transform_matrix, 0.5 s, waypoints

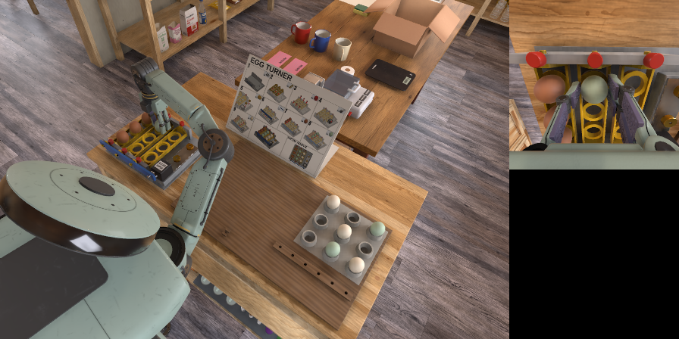R 526 489 59, 1 0 -100, 21 -98 0, 45. Base. Camera 144 -388 985, 44 41 -80, 73 -68 4
matrix: 0.977 0.213 0.006 0.526 0.213 -0.977 0.000 0.489 0.006 0.001 -1.000 0.059; gripper: 0.045
base: 0.000 0.000 0.000

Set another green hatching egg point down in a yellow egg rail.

matrix: 0.977 0.214 0.007 0.527 0.214 -0.977 0.005 0.489 0.007 -0.003 -1.000 0.066; gripper: 0.050
